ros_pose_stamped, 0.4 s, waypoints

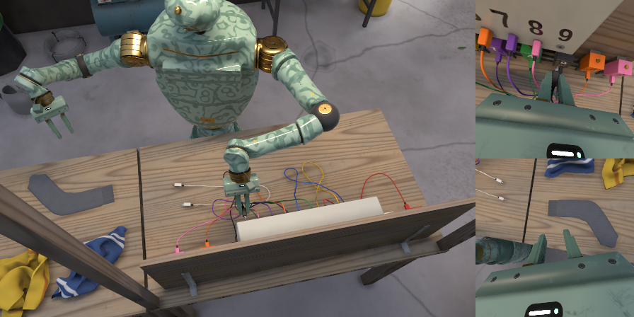R 319 -493 263, 42 30 -86, 57 -82 -1, 34. L 563 170 219, 57 12 -82, 22 -97 1, 13. Base. Camera 989 187 1320, -49 -4 -87, -6 100 -1
right_pose: {position: {x: 0.3194, y: -0.4927, z: 0.2633}, orientation: {x: -0.920, y: -0.288, z: -0.254, w: 0.083}}
right_gripper: {position: 0.0337}
left_pose: {position: {x: 0.5633, y: 0.1696, z: 0.2192}, orientation: {x: -0.947, y: -0.108, z: -0.302, w: 0.030}}
left_gripper: {position: 0.0127}
base: {forward: 0.0000, left: 0.0000, turn_left: 0.000}

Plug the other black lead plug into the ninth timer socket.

right_pose: {position: {x: 0.3191, y: -0.4926, z: 0.2635}, orientation: {x: -0.920, y: -0.288, z: -0.254, w: 0.082}}
left_pose: {position: {x: 0.5735, y: 0.1721, z: 0.2112}, orientation: {x: -0.945, y: -0.124, z: -0.302, w: 0.032}}
left_gripper: {position: 0.0000}
base: {forward: 0.0000, left: 0.0000, turn_left: -0.001}
